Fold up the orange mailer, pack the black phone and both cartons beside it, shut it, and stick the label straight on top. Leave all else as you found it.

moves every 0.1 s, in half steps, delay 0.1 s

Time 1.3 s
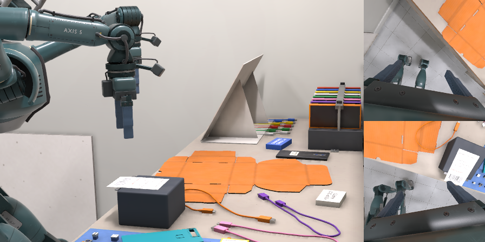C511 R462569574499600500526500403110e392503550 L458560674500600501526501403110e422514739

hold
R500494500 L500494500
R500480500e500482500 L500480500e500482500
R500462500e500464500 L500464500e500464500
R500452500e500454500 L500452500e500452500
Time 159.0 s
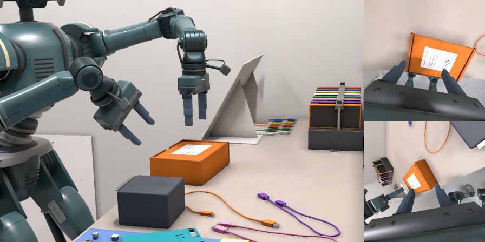C511 R474571582553570548448571453050e377559540 L505576638500600500461500408090e489510708

L519444592e487478585
L516456578e487484570
L511476548
hold
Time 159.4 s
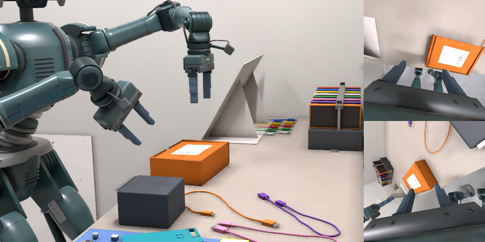C511 R474571582553570548448571453050e377559540 L509565656500600500462500408090e487505726

hold
hold
hold
hold
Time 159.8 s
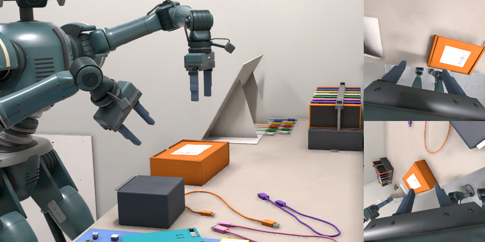C511 R474571582553570548448571453050e377559540 L509564656500600500461500408090e487505728

hold
hold
hold
hold
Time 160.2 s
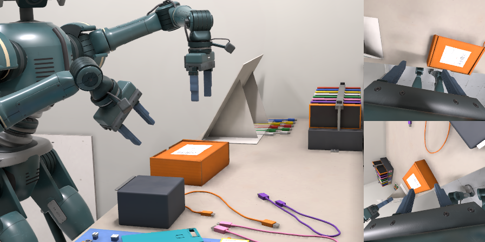C511 R474571582553570548448571452050e377559540 L509564656500600500462500408090e487505728

hold
hold
hold
hold
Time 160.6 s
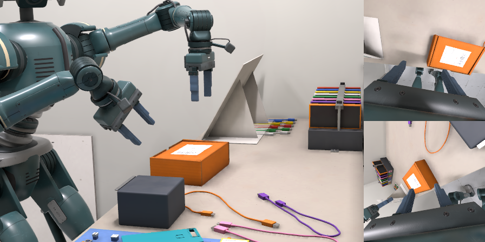C511 R474571582553570548448571452050e377559540 L509564656500600500462500408090e487505728

done
